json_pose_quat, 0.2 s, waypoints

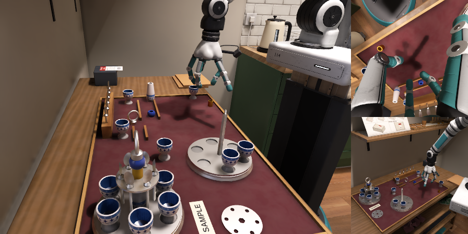R 449 -108 150, 3 -2 -100, 99 -12 3, 53, tips 0 -35 147, 113 -36 129, 20 28 147, -20 28 146, -113 -37 129. Base. Camera 937 601 431, -42 -79 -45, -89 45 4
{"arm": {"position": [0.449, -0.108, 0.150], "rotation": [0.018, 0.749, 0.663, 0.005], "gripper": 0.053, "thumb": [0.000, -0.035, 0.147], "index": [0.113, -0.036, 0.129], "middle": [0.020, 0.028, 0.147], "ring": [-0.020, 0.028, 0.146], "little": [-0.113, -0.037, 0.129]}, "base": [0.000, 0.000, 0.000]}

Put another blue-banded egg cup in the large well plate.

{"arm": {"position": [0.423, -0.166, 0.156], "rotation": [0.011, 0.733, 0.680, -0.001], "index": [0.112, -0.037, 0.130], "middle": [0.021, 0.028, 0.147], "little": [-0.113, -0.036, 0.129]}}
